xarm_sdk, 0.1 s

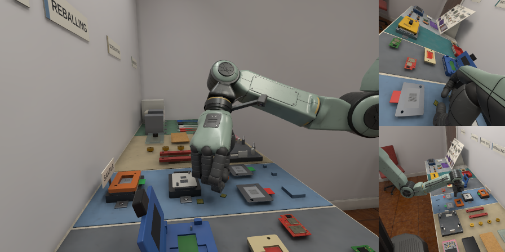R 615 -72 21, -5 1 -100, 59 81 -2, 5, tips 23 39 128, 24 74 130, 8 52 90, -14 49 79. Base. Camera 764 299 234, -21 -96 -20, -98 22 -2
arm.set_servo_cartesian([614.8, -71.7, 20.6, -179.0, -2.6, 144.1])
arm.set_gripper_position(35)
arm.move_thumb(22.6, 39.2, 128.4)
arm.move_index(23.9, 74.0, 130.2)
arm.move_middle(8.1, 52.2, 89.5)
arm.move_ring(-13.5, 48.7, 79.4)
base.move(0.0, 0.0, 0.0)

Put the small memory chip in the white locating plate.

arm.set_servo_cartesian([614.8, -71.8, 18.2, -179.0, -2.6, 143.9])
arm.set_gripper_position(40)
arm.move_thumb(22.8, 39.3, 128.4)
arm.move_index(23.8, 74.3, 130.3)
arm.move_middle(8.1, 52.2, 89.6)
arm.move_ring(-13.2, 48.7, 80.2)
